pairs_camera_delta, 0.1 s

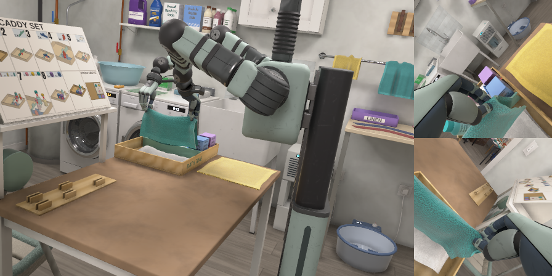R -242 -117 1466, -12 96 26, -41 19 -89, 0, tips 17 40 101, 14 52 105, 5 44 103, -8 36 47. L -57 -75 1401, -12 97 23, -40 17 -90, 0, tips 13 -38 102, 17 -50 105, 4 -52 105, -11 -45 102. Base. Camera 480, 12 -96 -25

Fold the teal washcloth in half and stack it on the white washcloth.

R: position x=+1 y=-1 z=-1 rotation rx=+0.1 ry=+0.0 rz=+0.1 thumb thumb_x=+1 thumb_y=+25 thumb_z=-16 index index_x=+2 index_y=-19 index_z=-8 middle middle_x=-1 middle_y=-13 middle_z=-8 ring ring_x=+0 ring_y=-1 ring_z=+1 | L: position x=+1 y=+0 z=-1 rotation rx=+0.2 ry=+0.0 rz=+0.1 grip=-1 thumb thumb_x=+5 thumb_y=-27 thumb_z=-17 index index_x=+0 index_y=+20 index_z=-9 middle middle_x=+0 middle_y=+11 middle_z=-5 ring ring_x=+0 ring_y=+0 ring_z=+0 | base forward=+10 left=-8 turn_left=+0.0
